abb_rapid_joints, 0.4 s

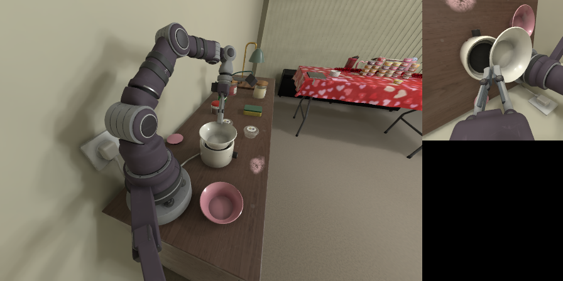R joints -45 49 -20 66 35 95 -151, 231 89 154, -30 -40 -87, -51 -70 50, 3. Camera 36 -263 397, 32 70 -64, 91 -42 0
MoveAbsJ [-45.3,49.3,-20.5,66.1,34.7,95.0,-151.2], vmax, fine, tool0;
g_MoveTo 3.1;

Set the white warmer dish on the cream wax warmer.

MoveAbsJ [-40.6,66.1,-18.0,41.6,27.9,104.1,-138.7], vmax, fine, tool0;
g_MoveTo 0.3;
